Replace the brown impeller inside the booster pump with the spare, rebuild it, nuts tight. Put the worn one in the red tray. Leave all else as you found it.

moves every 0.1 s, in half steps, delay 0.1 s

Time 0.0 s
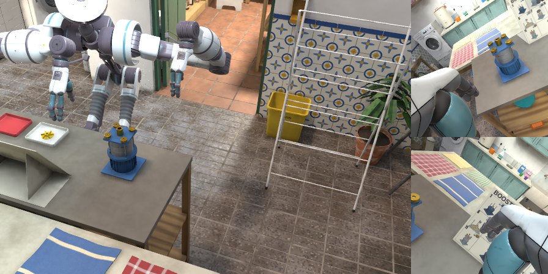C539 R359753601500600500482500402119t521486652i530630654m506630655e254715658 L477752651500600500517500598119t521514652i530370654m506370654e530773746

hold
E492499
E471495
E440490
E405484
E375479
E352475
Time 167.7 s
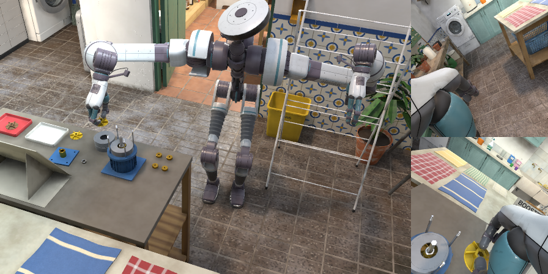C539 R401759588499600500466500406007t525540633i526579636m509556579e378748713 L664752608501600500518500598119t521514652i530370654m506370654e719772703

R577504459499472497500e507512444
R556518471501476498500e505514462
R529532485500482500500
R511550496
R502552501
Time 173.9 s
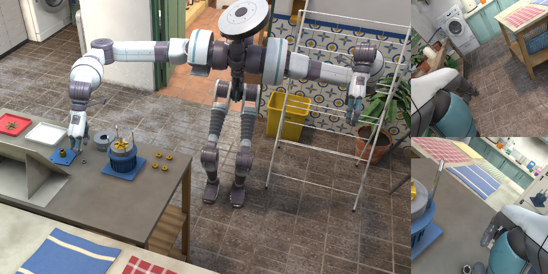C539 R374797585500600501483501401018t524531633i525585636m509554593e378750723 L664752608500600500518500598119t521514652i530370654m506370654e718771704

R492546503
R497528501
R500514500
hold
hold
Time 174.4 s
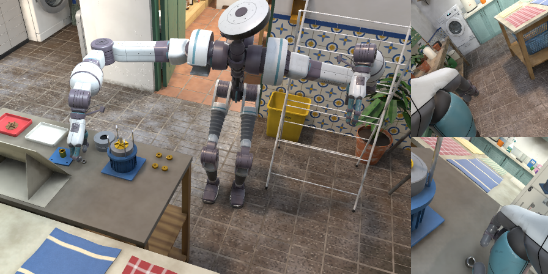C539 R372806585500600500483500401018t524531633i525585636m509554593e378751724 L664752608500600500518500598119t521514652i530370654m506370654e718771704

R500514500e499510502 Le501506494
R501528503
R501540503
R500534500
R500534500
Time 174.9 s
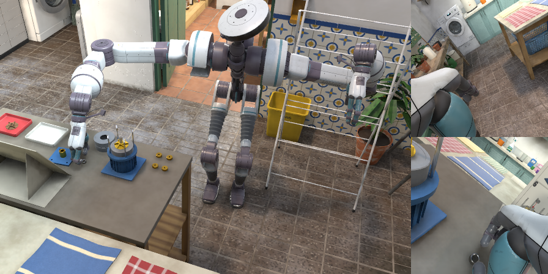C539 R372811585499600500483500401018t524531633i525585636m509554593e378752725 L664752608500600500519500598119t521514652i530370654m506370654e719772703

R500524500
R500512500
hold
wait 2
Rt500503500i500496500
Rt500504500i501494500
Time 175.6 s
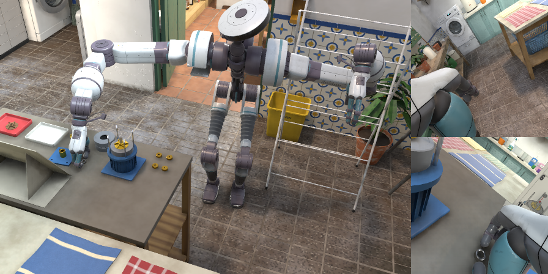C539 R372815585499600500483500401018t524531633i525585636m509554593e378753725 L664752608500600500518500598119t521514652i530370654m506370654e719772703

Rt500504500
Rt500503500i501494500
Ri500495500
Rt500502500i500495500
Rt500502500i501494500
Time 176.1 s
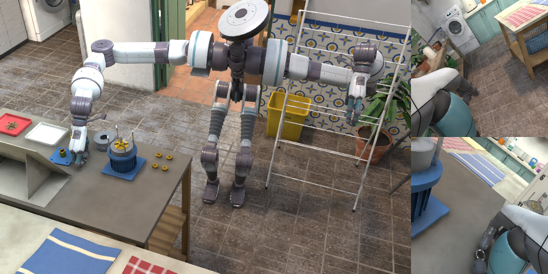C539 R372815585499600500483500401009t524536633i526577636m509554593e378753725 L664752608500600500518500598119t521514652i530370654m506370654e719772703

Rt500503500i501494500
Rt500499500i500499499
Rt500502499i500498498m500500499
Rt500504498i500497497m500499496
Rt501505498i501496498
